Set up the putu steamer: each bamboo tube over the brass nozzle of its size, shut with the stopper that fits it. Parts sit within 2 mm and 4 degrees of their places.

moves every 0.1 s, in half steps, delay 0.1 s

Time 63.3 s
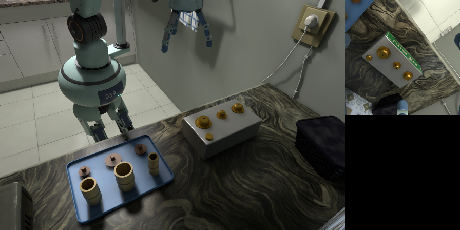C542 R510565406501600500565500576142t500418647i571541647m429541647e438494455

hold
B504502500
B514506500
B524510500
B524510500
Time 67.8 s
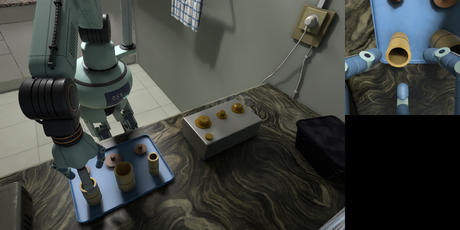C542 R448622321501600500600499500063t500460647i534520647m466520647e437524399

R490558492t500505500i495497500m505497500
R496560499t500505500i495497500m505497500
R501546503t500505500i495497500m505497500
R502526501t500505500i495497500m505497500
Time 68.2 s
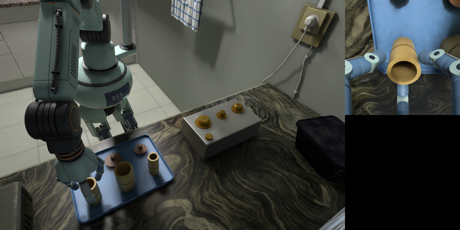C542 R447634320500600500600500500048t500467647i527516647m473516647e437530395

R500512500t500505500i495497500m505497500
Rt500505500i495497500m505497500
Rt500503499i495497498m504497498
Rt500510496i487492494m513492494
Rt500516493i480487489m520488489
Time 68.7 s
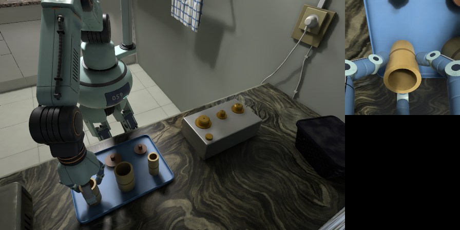C542 R447636320501600500600499500040t500471647i524515647m476514647e437531394

Rt500518492i478487488m522487488
Ri479487489m521488489
hold
R500496500t500517493
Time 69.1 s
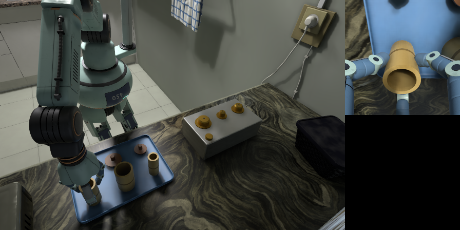C542 R447637320500600500600500500038t500472646i523514646m478514646e437531394

R500482500
R502464501
R507442505
R516424510
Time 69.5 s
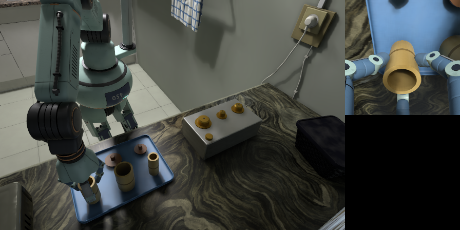C542 R447633320500600500600500500038t500472646i523514646m478514646e437529395

R529414519
R545410529
R558418540
R568430548
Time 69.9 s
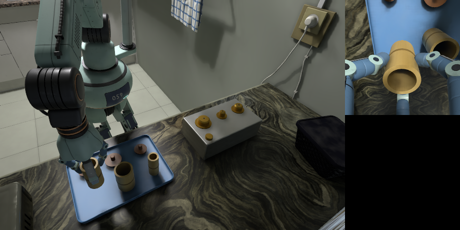C542 R453615324501600499600499500038t500472646i523514646m478514646e439520403

R574442553
R580450555
R583460558
R587466559
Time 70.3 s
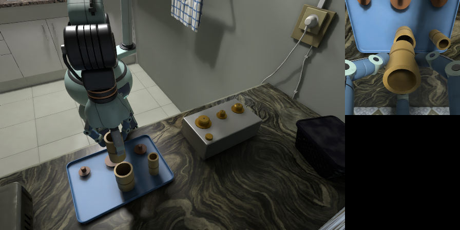C542 R469602335500600500600500500038t500472646i523514646m478514646e444512414

R589474560502500501500
R589478560
R588482562500498500500
R590488563i480486489m520487490
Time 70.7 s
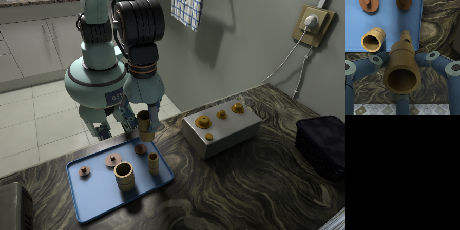C542 R488596348500600500600500500038t500472646i523514646m478514646e450508422

R590492563
R590494563
R592496563
R592500563
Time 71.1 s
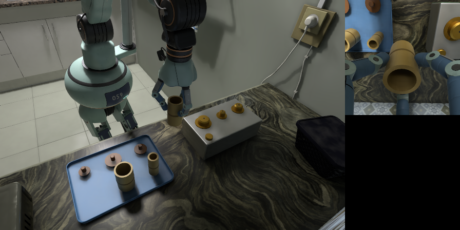C542 R508593362500600500600500500038t500472646i523514646m478514646e457507428

R590502563
R589506560
R593508561
R592510563
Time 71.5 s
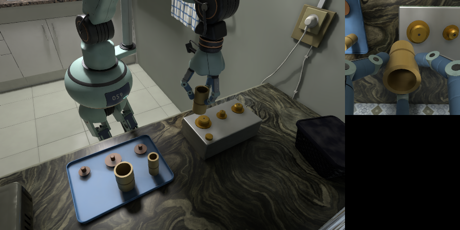C542 R527594375500600500600500500038t500472646i523514646m478514646e465510431

R590512563500500500500
R588516562
R590520563
R589522560
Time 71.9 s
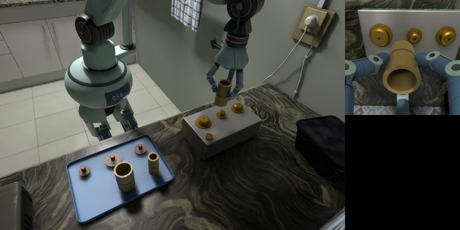C542 R547596389499600500600501500038t500472646i523514646m478514646e476516435

R578524554
R563526544
R544526531
R527522518
